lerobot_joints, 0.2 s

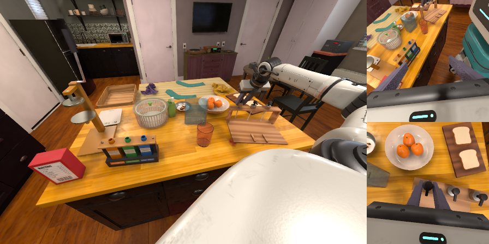R joints 96 103 -93 85 -102 69 25, 368 -732 154, 33 -29 -90, -66 -75 0, 30. L joints 66 61 -33 117 -57 85 -30, 368 136 340, 2 -75 -66, -100 0 -3, 128. Torso joints 385. Base. Head -42 40. Camera 133 -57 531, 57 -52 -64, -67 -74 0
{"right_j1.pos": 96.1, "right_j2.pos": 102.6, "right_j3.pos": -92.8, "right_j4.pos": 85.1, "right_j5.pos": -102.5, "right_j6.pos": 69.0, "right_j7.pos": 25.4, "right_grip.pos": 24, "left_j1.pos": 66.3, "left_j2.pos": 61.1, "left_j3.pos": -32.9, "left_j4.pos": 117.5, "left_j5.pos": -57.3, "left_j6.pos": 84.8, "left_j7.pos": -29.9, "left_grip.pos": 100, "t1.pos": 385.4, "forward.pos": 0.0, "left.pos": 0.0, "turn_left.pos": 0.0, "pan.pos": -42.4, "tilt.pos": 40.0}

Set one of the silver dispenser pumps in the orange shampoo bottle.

{"right_j1.pos": 98.6, "right_j2.pos": 101.7, "right_j3.pos": -87.4, "right_j4.pos": 84.4, "right_j5.pos": -103.2, "right_j6.pos": 76.7, "right_j7.pos": 23.7, "right_grip.pos": 19, "left_j1.pos": 66.3, "left_j2.pos": 61.1, "left_j3.pos": -32.8, "left_j4.pos": 117.4, "left_j5.pos": -57.2, "left_j6.pos": 84.8, "left_j7.pos": -29.9, "left_grip.pos": 100, "t1.pos": 385.2, "forward.pos": 0.0, "left.pos": 0.0, "turn_left.pos": 0.0, "pan.pos": -42.3, "tilt.pos": 40.1}
